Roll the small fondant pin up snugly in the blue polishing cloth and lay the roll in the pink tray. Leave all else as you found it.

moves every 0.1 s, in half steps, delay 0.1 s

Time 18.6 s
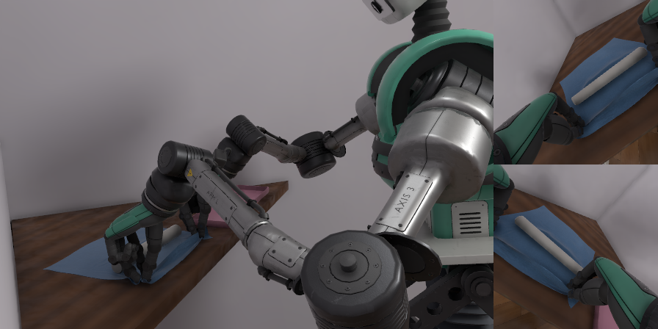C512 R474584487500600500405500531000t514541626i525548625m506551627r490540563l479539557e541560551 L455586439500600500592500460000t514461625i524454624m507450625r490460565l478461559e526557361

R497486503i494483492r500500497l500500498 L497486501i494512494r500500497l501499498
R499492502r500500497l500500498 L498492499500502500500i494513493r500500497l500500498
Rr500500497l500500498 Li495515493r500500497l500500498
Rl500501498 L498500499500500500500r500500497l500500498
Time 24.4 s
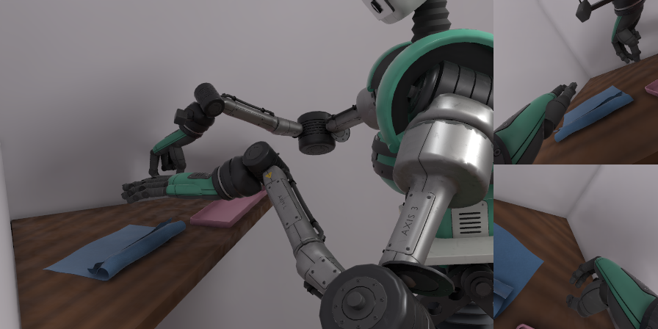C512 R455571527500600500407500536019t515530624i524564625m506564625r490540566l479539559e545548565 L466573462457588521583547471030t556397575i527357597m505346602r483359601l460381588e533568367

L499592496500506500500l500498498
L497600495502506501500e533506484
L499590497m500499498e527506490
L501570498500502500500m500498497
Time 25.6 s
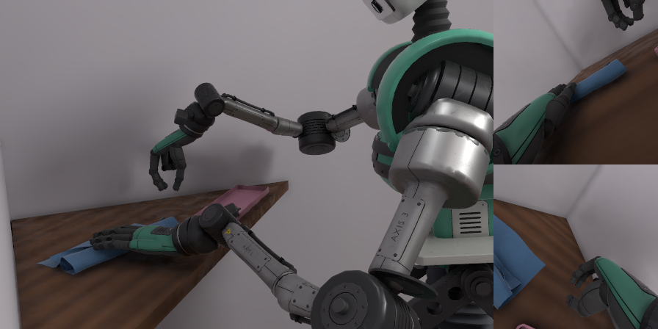C512 R455570527500600500407500536019t515530624i524564625m506564625r490540566l479539559e545548565 L447599470457588523582548468030t555396575i527357596m505346601r482355598l460375582e532574376

L432502528501498498500r500500499l499504505e458490545
L430500527e459490545
L447488520l499503504e467490535
L474466508e477486513
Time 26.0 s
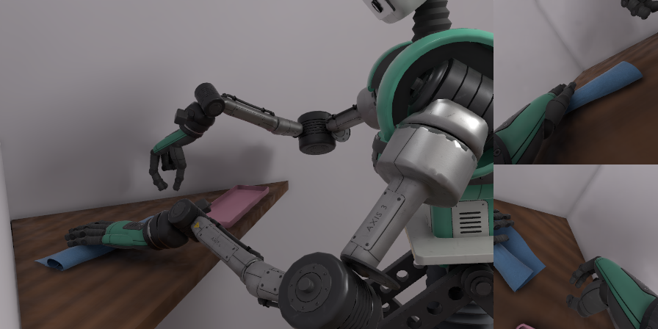C512 R455571527500600500407500536019t515530624i524564625m506564625r490540566l479539559e545548565 L434598476458588523582548469029t556396574i527357596m505347602r482356597l460378586e524572385

L505454497l500499499e491488491
L532462485l501499499
L554482476l501500499
L568494472500502500500
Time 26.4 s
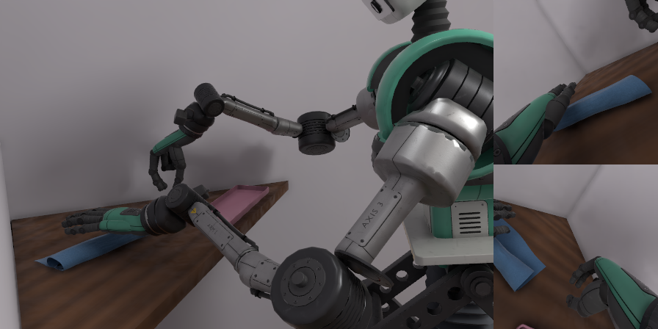C512 R455571527500600500407500535019t515530624i524564625m506564625r490540566l479539559e545548565 L436591475458588523582548469029t556396575i527357596m505347602r482355597l460378587e521570385

L559500475l500499498
L532502487
Ll499497496
hold
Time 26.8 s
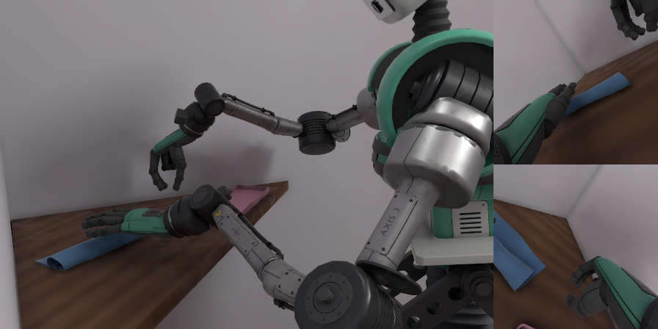C512 R455570527500600500407500536019t515530624i524564625m506564625r490540566l479539559e545548565 L445591471458588523582548468029t556396575i527357596m505347602r482355597l461380589e528572377

L500500500
Rt500494500i500507500m500506500 L504502493499508502500
Rt500488500i500512500m500512500 L508506482497520501500
Rt500484500i500516500m500516500 L509512473495528503500
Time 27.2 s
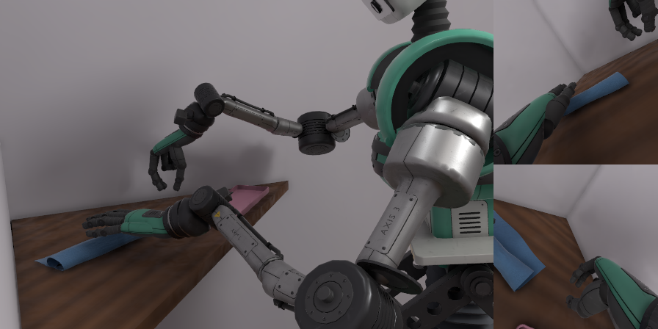C512 R455571527500600500407500536026t515526624i524568625m506568625r490540566l479539559e545548565 L446592470458588524580548465029t555396575i527357596m505347602r482355597l461380588e528571376

Rt500484500i500515500m500515500 L508514475497528503500
L506522483497520501500
Rt500495500 L503532491
L490532505
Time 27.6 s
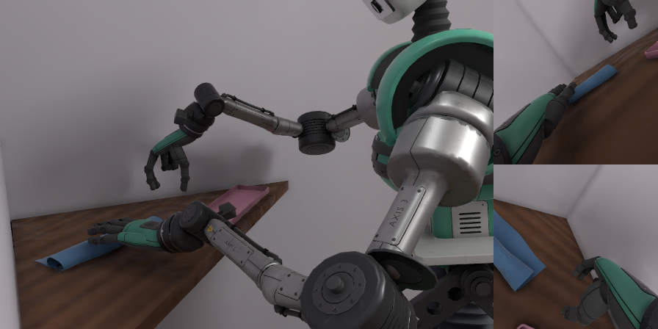C512 R455571527500600500407500535061t515509624i524585625m506585625r490540566l479539559e545548565 L447596466462588528573548451029t555396575i527357596m505347602r482355597l461380588e528565367

L472518522
L456504532e466502539
L448502535r500501503e460498544
L446500535500498500500i500501502e463498547
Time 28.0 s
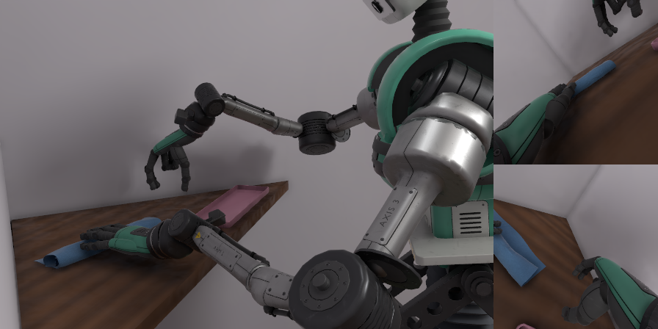C512 R455571527500600500407500536062t515508624i524585625m506585625r490540566l479539559e545549565 L439599471461588528573548451029t555396575i527357596m505347602r482354596l461379588e523566374

L448500535i500500501
L450500536l500501500
L448502535501498498500r500500499l500500499
L449504533l499500499
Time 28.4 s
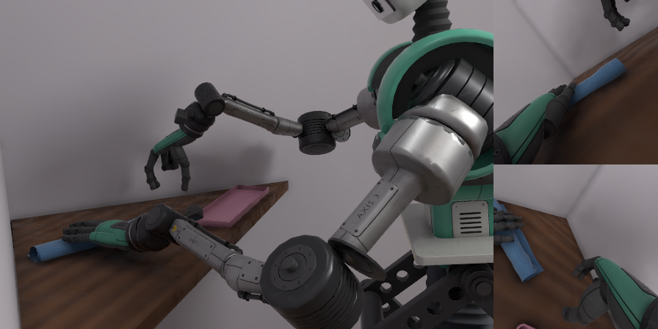C512 R455570527500600500407500536062t515508624i524585625m506585625r490540566l479539559e545548565 L430598478460587528573548451029t555396575i527357597m505347602r482355598l461378586e518566382

L447506533r500500499l499500499
L458488526l498500498
L479458512l498500497
L506444481503496499500
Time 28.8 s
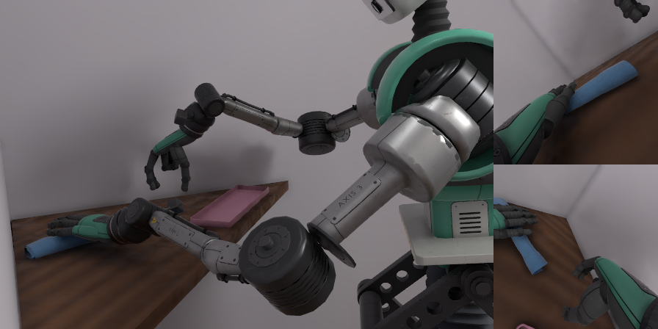C512 R455571527500600500407500536062t515508624i524585625m506585625r490540566l479539559e545548565 L421597484461588527573547452029t555396575i527357597m505347602r482355597l461378587e512563392

L532456441502494501500l499499497
R487498481500502500500 L549476411500490500500l500499500e536498411
R461500451500508500500 L554482402500490500500
R440502427502512501500 L552484401500490500500
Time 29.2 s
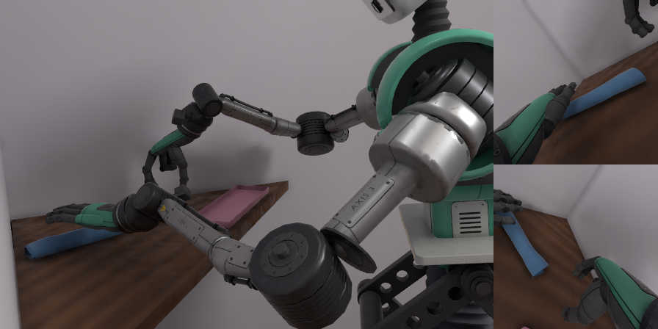C512 R453571525500600500407501537062t515508624i524585625m506585625r490540566l479539559e544548564 L428588472459588526576548456029t555396575i527357597m505347602r482355597l460377584e515562381

R434504419502512501500 L550488401499490497500
R434502419499512502500 L551484403499490497500
R436500420499514502500 L553484404498490499500
R436500420501514503500 L553484404500490500500
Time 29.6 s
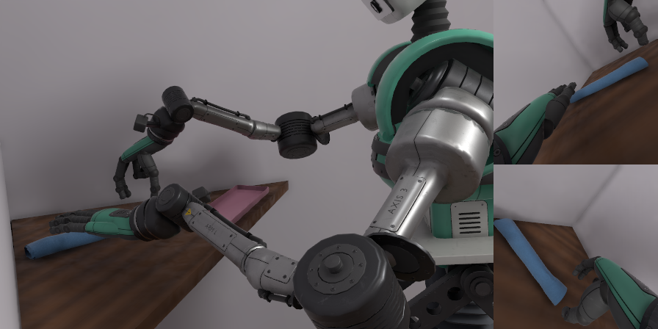C512 R439571509501600500411501545062t515508624i524585625m506585625r490540566l479539559e531547548 L438585451458588523579548462029t555396575i527357597m505347602r482355597l460377585e526559363

R436500420501512503500e450460399 L553484404500490500500
R436502421499512502500e459450396 L551484405498490499500e556414422
R439502425499512502500e465436389 L549484411499492497500
R449502439499510502500e474432396 L542486425499494497500
